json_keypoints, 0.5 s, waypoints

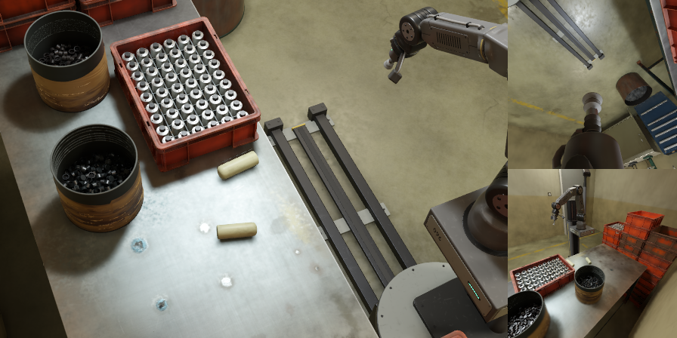R 138 -444 313, 5 -29 -96, 88 -44 18, 40. Base. Camera 1014 543 1734, -26 -49 -83, -91 41 4
{"arm": {"points": [132.5, -408.8, 428.1, 112.1, -430.4, 308.0, 164.8, -457.1, 318.9]}, "base": [0.0, 0.0, 0.000]}

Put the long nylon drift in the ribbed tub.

{"arm": {"points": [300.1, -449.1, 338.5, 253.9, -518.9, 247.4, 301.7, -492.4, 222.6]}}
